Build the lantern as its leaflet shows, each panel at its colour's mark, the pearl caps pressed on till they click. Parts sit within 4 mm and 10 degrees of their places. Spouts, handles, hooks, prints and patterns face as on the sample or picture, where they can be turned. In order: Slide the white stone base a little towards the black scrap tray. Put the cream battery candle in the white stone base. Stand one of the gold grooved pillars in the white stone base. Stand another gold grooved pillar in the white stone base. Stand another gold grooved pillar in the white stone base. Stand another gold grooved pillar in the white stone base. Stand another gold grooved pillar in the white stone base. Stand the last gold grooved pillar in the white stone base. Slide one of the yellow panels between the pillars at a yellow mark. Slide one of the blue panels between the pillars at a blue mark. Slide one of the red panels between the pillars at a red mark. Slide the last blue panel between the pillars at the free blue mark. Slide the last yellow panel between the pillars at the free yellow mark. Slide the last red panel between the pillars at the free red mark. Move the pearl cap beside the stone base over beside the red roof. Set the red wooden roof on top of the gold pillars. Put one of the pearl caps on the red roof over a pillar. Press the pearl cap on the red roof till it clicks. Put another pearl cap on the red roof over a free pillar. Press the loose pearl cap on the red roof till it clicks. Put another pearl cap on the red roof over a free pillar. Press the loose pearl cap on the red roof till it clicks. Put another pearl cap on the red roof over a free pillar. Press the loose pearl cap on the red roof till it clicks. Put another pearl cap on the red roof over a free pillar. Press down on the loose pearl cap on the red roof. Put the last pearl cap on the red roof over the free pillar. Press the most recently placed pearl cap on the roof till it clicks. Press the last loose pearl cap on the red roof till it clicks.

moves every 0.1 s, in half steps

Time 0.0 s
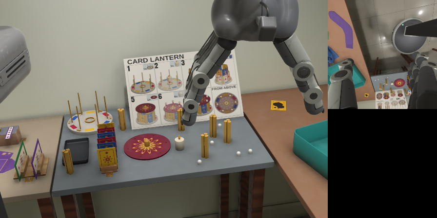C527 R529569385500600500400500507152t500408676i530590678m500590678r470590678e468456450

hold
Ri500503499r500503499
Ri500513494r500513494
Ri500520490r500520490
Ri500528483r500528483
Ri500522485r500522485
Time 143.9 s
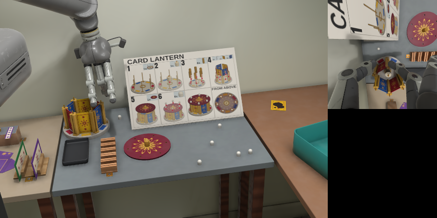C527 R442638560514599504505503400031t500472676i530623659m500526678r470622659e374527489

hold
hold
R502504501500498500500
R510520506t500498500m500502500
R519536509499500502500
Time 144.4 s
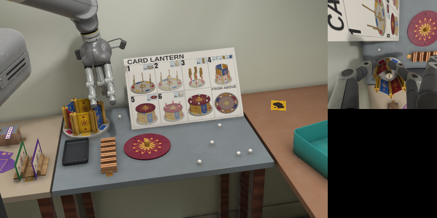C527 R443640560514599505505504400032t500471676i530623659m500526678r470622659e375528489

R523546510
R521546510500498503500
R512544508
R506542505
R503542503500500500500
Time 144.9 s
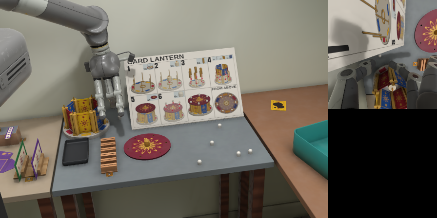C527 R447652563513599504505503400035t500470676i530623659m500528678r470622659e385537491

R505538504
R506534502
R504528501
R506526500
R504522501
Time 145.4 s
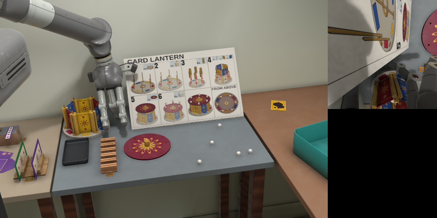C527 R448661563513599504505503400035t500470676i530623659m500528678r470622659e389544491

R503522500
R500520500
R500516500
R500512500e501516496
R500508500
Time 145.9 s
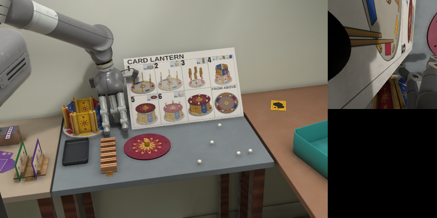C527 R449666563513599504505503400034t500470676i530623659m500527678r470622659e391548490

hold
hold
Rt500505500i500502498m500497501r500502498
Rt500506500m500496501
Rm500496500
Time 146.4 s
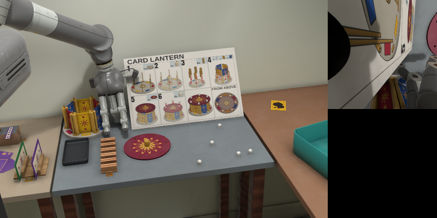C527 R449666563513599504505503400030t500474676i530622659m500526678r470621660e392548490

Rt500506500m500495500r500503497
Rt500506500m500495500
Rt500506500m500495500
Rt500506500m500495500
Rt500506500m500495500
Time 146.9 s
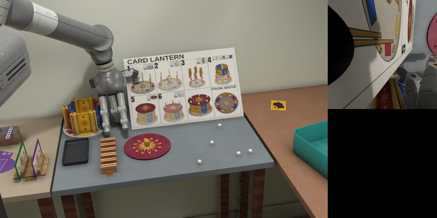C527 R449666563513599504506503400017t500481676i530622660m500521678r470621661e392548490

Rt500506499
Rt500506499m500496500
Rt500506499m500496500
Rt500505500m500496500
Rt500501500m500498500
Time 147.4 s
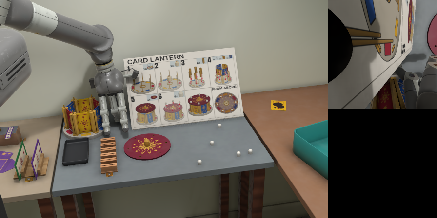C527 R449666563513599504505503400007t500487676i530622660m500518678r470621661e391548490

Rt500503498i500501499m500493497r500502498
Ri500498501r500499500
Rt500505498i500497502m500492497r500498501
Ri500498502m500493498r500499501
hold
hold
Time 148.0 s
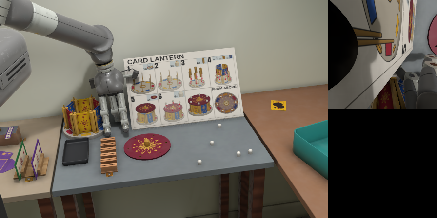C527 R449666563513599504505504400006t500488675i530615665m500517677r470616665e391548490

R500490494
R498476487i500501499r500499500
R499462480
R498456472
R501446466r500495503
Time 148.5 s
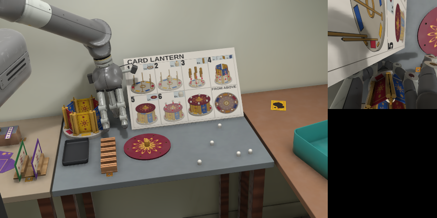C527 R448659559513599505506504400006t500488676i530614666m500517677r470615664e385541491

R502440459
R504450447
R507470437e468462494
R521494436e481480494
R541510441e506496502
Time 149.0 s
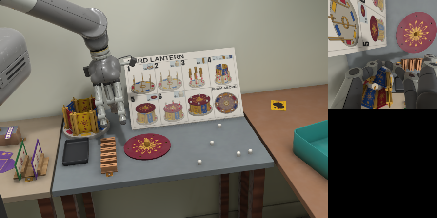C527 R451649545513599505506504400006t500488676i530614666m500517677r470611667e376528489

R569520446
R592522453
R603522458
R610522463e581520517
R611522467e584526513
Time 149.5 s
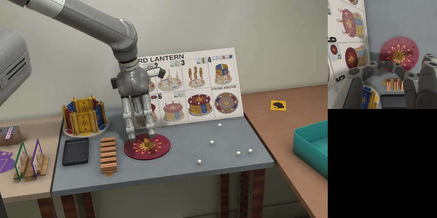C527 R475655532513599504505503400006t500488676i530614666m500517677r470611667e392531494

R610522469e588526508
R602522472e587524504
R589524474e578526499
R564522482
R540518490
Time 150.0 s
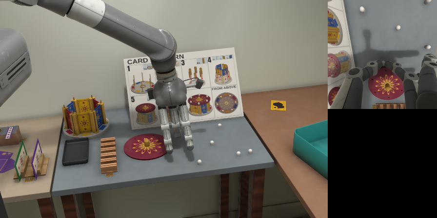C527 R501661525512599504506503400006t500488676i530614666m500517677r470611667e414538495

R518512495
hold
hold
hold
hold
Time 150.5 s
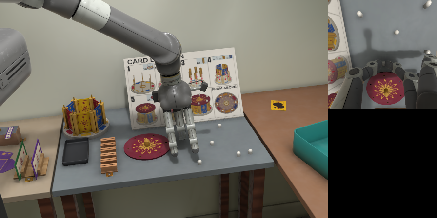C527 R503663524513599504505503400006t500488676i530614666m500517677r470611667e417539495

R500508500
R500518500
R500520500
R500514500
hold
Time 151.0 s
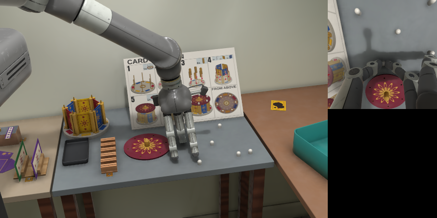C527 R503666524513599504505503400006t500488675i530614666m500517677r470611667e418542494

R500502500
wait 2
Rt500502499i500501499m500496499
Rt500501500i500501500m500499500
Rt500498500i500501500m500502500
Rt500497500m500503500
Rt500496500m500504500
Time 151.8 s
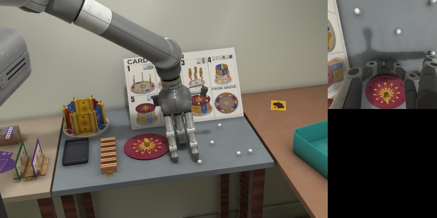C527 R503666524513599504505504400009t500486675i530614666m500518677r470611667e418542494

R498500499t500487500i500503498m500509500r500504497
R498482499t500480500i500507495m500516501r500509494
R497464500500498500500t500482500m500517501r500510493
R484460497497490503500t500491500i500507494m500506500r500509493
R467466492496478505500t500498500m500497500
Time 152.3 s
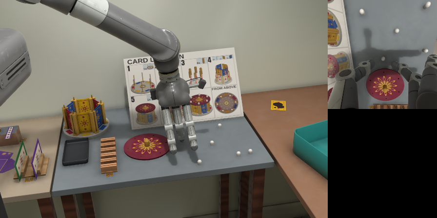C527 R500660524511599504511503401043t500468676i530621661m500534678r470622659e416536495

R437472487493462508500i500505496r500504497e459462507
R414474483489450509500
R408478481486448509500i500502498
R418484484488452508500
R441496488489464506500
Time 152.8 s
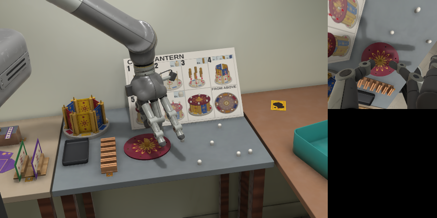C527 R479654519504600498552496415037t500468676i530624657m500529678r470625657e403525496

R464506492492478503500
R483508495496488502500
hold
hold
hold
R501522498m500499500
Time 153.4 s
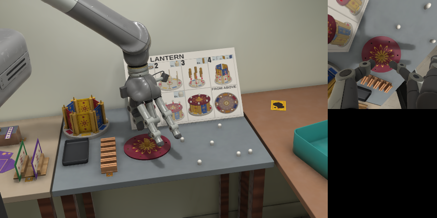C527 R475655518503600496559495419037t500468676i530624657m500529678r470625657e400524496

R500542497t500503500i500498502m500494499r500498501e507534498
R501546498i500500499m500497500r500500499e505540497
R500538500500502500500i500499500m500497500r500500499
R500522500t500506499i500497503m500492498r500497503
Rt500501500i500501499m500499500r500501500
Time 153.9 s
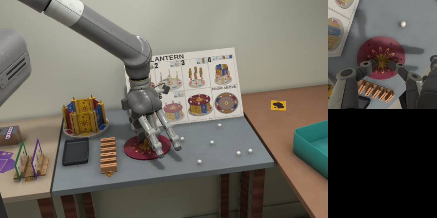C527 R476665518503600495558494419029t500472675i530623658m500524677r470623658e402532495

Rt500504499i500498502m500494498r500499502
Rt500500501i500501499m500504501r500502498
Rt500503500m500499501r500501499
Rt500510501m500493502
Rt500502499i500503497m500497499r500502498
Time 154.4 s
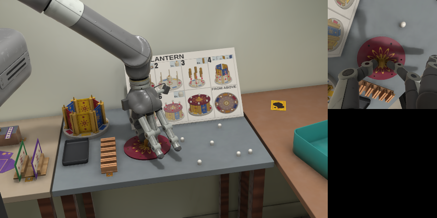C527 R476665518503600496558495419021t500476676i530622659m500521678r470622659e402532495

Rt500502500m500498500r500503497
Rt500505500i500502498m500496500
Rt500504501m500497501r500503497
Rt500504500m500496500
Rt500503498m500493497r500502498
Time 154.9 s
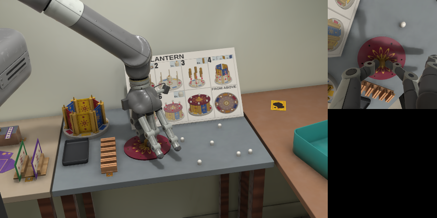C527 R476665518503600496558495419013t500480676i530621660m500517679r470621660e402532495

Rt500508496i500499501m500486494r500499501
Rt500512494i500495504m500480490r500495504
R500496500t500512495i500492506m500481491r500493506
R499474502t500512496i500492506m500480492r500492506
R495448503i500492506m500481492r500493505
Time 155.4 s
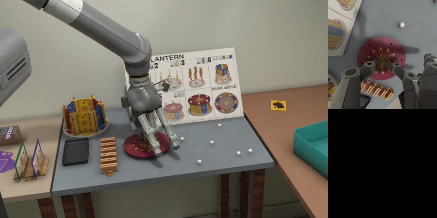C527 R475661518503600496558495419011t500481675i530613667m500515677r470611668e401531496

R477424511t500512495i500492505r500495503
R457414521
R438416534500502500500
R423426539i500495503r500504498e431456485
R412438546499502502500i500494503e423466478
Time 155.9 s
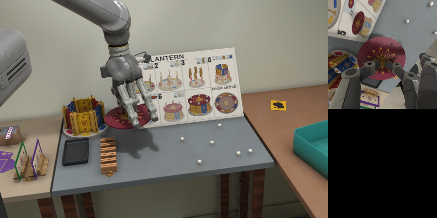C527 R460640526503600497557495418011t500482675i530604672m500515677r470605672e387514494

R406452550499502502500
R403466553499504502500
R403480553i500496502r500499500
R410496551500502500500
R419506546500502500500i500496502r500497501
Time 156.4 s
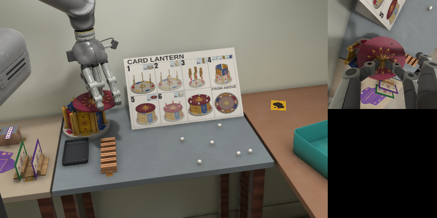C527 R434634540503600496555495416011t500482675i530597676m500515677r470606671e371511487

R440514532r500495503e472528489
R463518521r500494503e483526493
R484512510i500499500r500494503e494514498
Re502502501
R501500498r500496502
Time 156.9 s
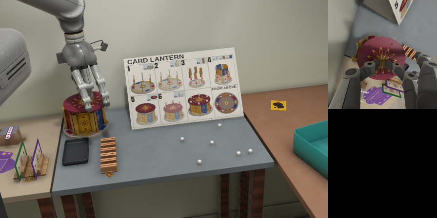C527 R427636544503600496554495416011t500482675i530595676m500515677r470599675e367516486

hold
hold
hold
R491500513
R482502527498500499500
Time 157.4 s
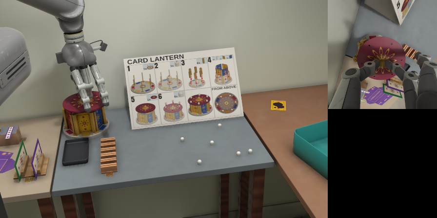C527 R425636546503600496554495416011t500482675i530595676m500515677r470596676e367516486

R477504533
R479504530
R487506521
R495510509
R499512502
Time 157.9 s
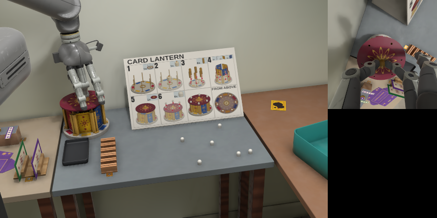C527 R422639551503600495554494416011t500482675i530595676m500515677r470596676e368520486

R500510500
R500508500
R500508500
R500512500
R500514500
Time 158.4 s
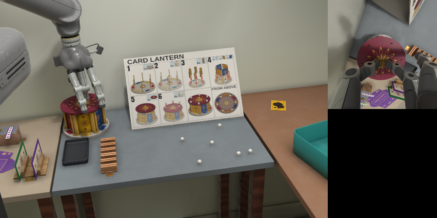C527 R422642551503600495554494416011t500482675i530595676m500515677r470596676e369522487

hold
R500502500
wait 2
Rt500506498m500490496
Rt500499500m500499500
Rt500498500m500501500
Rt500497500m500502500
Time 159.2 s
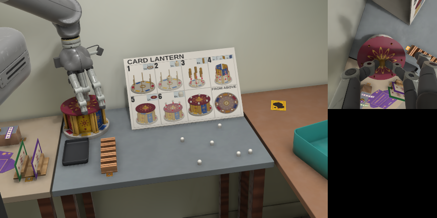C527 R422642551503600495554494416015t500479675i530595676m500517678r470596676e369523487

Rt500497500m500503500
R500498500t500494500i500509496m500507500r500508496
R500484500t500495500i500519490r500517490
R500468500i500519489r500517490
R500464500i500514490r500516489
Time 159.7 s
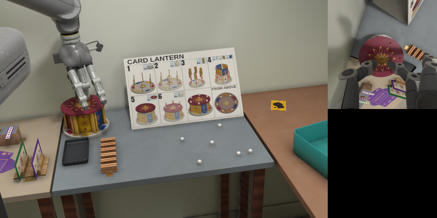C527 R422638551503600495554494416027t500474676i530613667m500524678r470612667e368520486

R500468500i500510492r500513490
R501482498i500510492r500510492
R500492500
Ri500504496r500503497
hold
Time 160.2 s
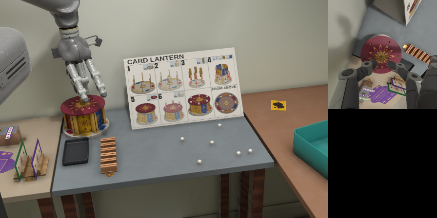C527 R422634551503600495554494416028t500473675i530623658m500524678r470623658e367517486

R504500498i500501499m500499500
R526496488
R554490478r500503497
R581484468e529482512
R599480459m500501500r500503497e539480516
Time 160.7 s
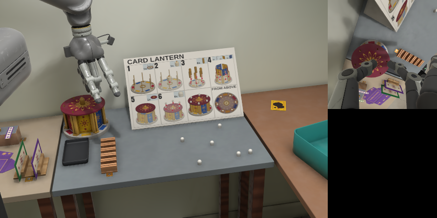C527 R435632546503600495554494416027t500473675i530625657m500524678r470620661e371514488

R607478453500498500500
R611482449r500503497
R613488447502496501500r500503497
R611494443502494501500r500503497e569484518
R607506439502494501500r500503497e569494515
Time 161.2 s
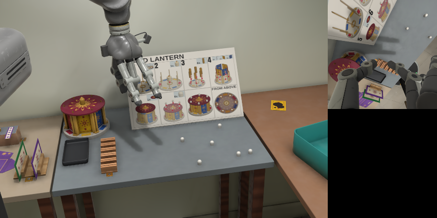C527 R466629532502600497558496419028t500473675i530625657m500524678r470617664e388508493

R602522435502496501500e578502515
R596534433503496500500e579512513
R593542430503496500500e577516509
R586552426502496501500r500506495e587526507
R583556426503496503500e588532503
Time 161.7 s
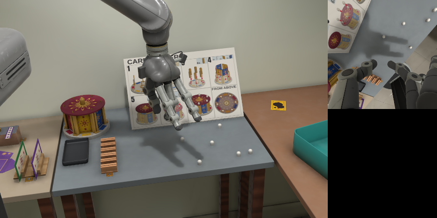C527 R491640512500600499561499421028t500473675i530625657m500525678r470617664e411511496

R582558428504494501500
R582556428503494500500r500505496
R576556431r500505496
R570554439503498500500r500505496
R549546456503496500500r500504496
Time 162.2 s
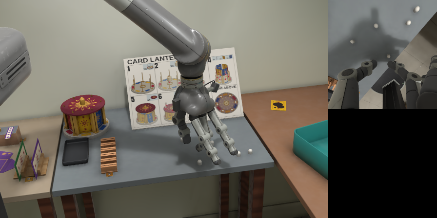C527 R512656494499600501565502424028t500473675i530625657m500525678r470622659e436522494

R532534472
R515518486
R504506495
hold
R499498502500500500500
R499502502
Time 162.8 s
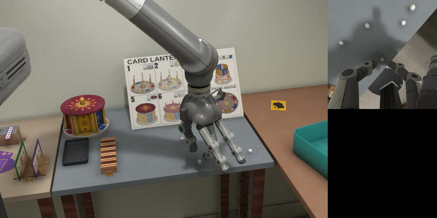C527 R515659492499600501565502424028t500473675i530625657m500525678r470624657e441525492

R500514500t500503499i500498501m500494498r500499501e497518500
R500524500t500502500i500500499m500498500r500501500
R500526500t500504499i500499501m500494498r500498502
R500522500t500500501i500502499m500501501r500500499
R500520500t500503500i500499502m500495499r500499501
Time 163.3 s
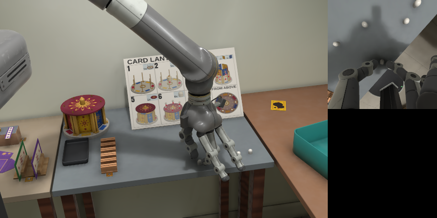C527 R515665492499600501565502424022t500476675i530625657m500521677r470621660e441530491

R500514500t500499501i500501500m500503501r500504496
R500508500
Rr500503497
Rr500504496
Rr500503497
Rt500503501m500498501
Rt500504501m500497501
